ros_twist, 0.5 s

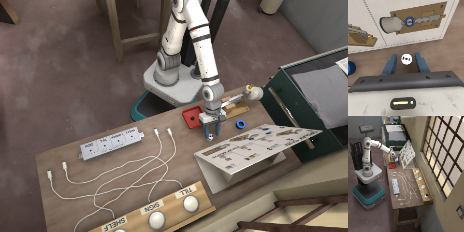R 331 412 42, 34 43 -84, 78 -63 0, 44. Base. Camera 771 348 902, -43 -14 -89, -52 84 12

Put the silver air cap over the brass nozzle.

twist: {linear: {x: 0.000, y: -0.001, z: -0.028}, angular: {x: 0.00, y: 0.00, z: 0.00}}
gripper: {position: 0.044}
cmd_vel: {linear: {x: 0.000, y: 0.000}, angular: {z: 0.000}}
